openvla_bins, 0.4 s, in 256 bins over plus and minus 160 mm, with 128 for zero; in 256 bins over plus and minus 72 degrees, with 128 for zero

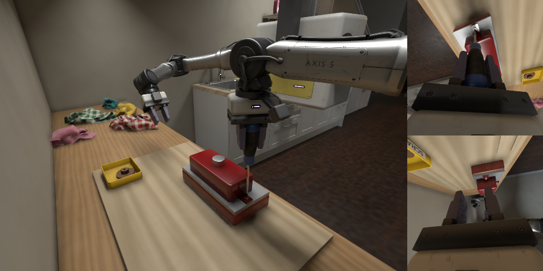R -161 -62 792, 40 89 -21, 82 -25 51, 34. L 103 12 463, 3 92 40, -100 5 -3, 29. Base. Camera 427, -3 -92 -40

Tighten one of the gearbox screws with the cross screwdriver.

128 128 128 128 128 128 91 128 128 128 131 211 164 1 128 128 128
